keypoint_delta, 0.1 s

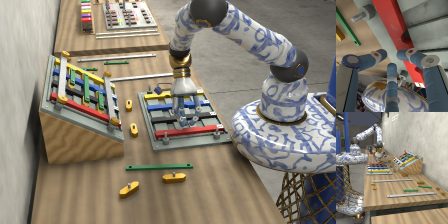R 62 718 1161, 10 87 -48, 72 27 64, 19, tips 0 -18 147, 15 9 146, -15 8 147. Base. Camera 784, 0 51 86, 100 0 0

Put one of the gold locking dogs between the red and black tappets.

R485491443500507508495511523t500500500i500500500m500500500
